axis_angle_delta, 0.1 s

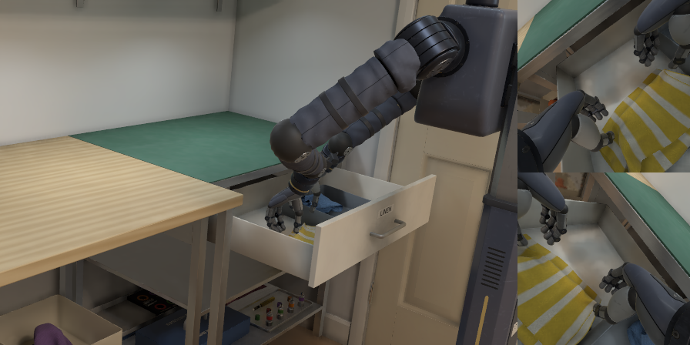R 506 -89 687, -12 0 -99, 86 50 -11, 31, tips 15 24 124, 21 70 125, 4 70 125, -13 70 122, -28 72 109. L 446 74 683, -17 -11 -98, -98 -4 17, 30, tips 15 -24 124, 21 -69 125, 4 -70 125, -13 -70 121, -27 -72 109. Base. Camera -491 1508 1336, 57 -77 -28, -78 -61 9

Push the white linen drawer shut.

right position: -0.4 -0.2 1.1; rotation: 0.29 -0.68 -0.67 1.5; gripper: 3.1; thumb: 0.0 -0.1 0.0; index: 0.0 0.0 0.0; middle: 0.0 0.0 0.0; ring: 0.0 0.0 0.0; little: -0.1 0.0 0.1
left position: -0.1 0.1 1.1; rotation: 0.39 -0.92 0.00 1.1; thumb: 0.0 -0.1 0.0; index: 0.0 0.0 0.0; middle: 0.0 -0.1 0.0; ring: 0.0 0.0 0.0; little: 0.0 0.0 0.1
base: 0.0 0.0 0.0
